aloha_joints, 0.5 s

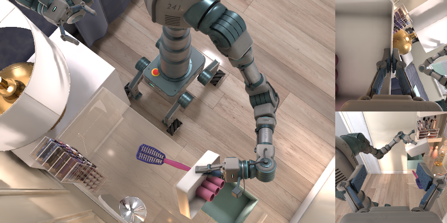R joints 42 19 2 123 -63 89 -12, 339 -93 518, -20 98 -7, 98 19 -10, 96. L joints 0 41 41 98 -68 83 -5, 430 466 325, 66 -73 -17, -37 -51 78, 2. Torso joints 381. Camera 547 429 1531, -17 -15 -98, -65 76 0
[-0.008, 0.723, 0.724, 1.709, -1.196, 1.448, -0.094, 0.02, 0.736, 0.334, 0.041, 2.154, -1.096, 1.550, -0.216, 1.00, 0.381]

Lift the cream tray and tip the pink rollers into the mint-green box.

[0.076, 0.651, 0.807, 1.463, -0.989, 1.535, -0.092, 0.00, 0.734, 0.334, 0.042, 2.154, -1.095, 1.550, -0.217, 1.00, 0.382]
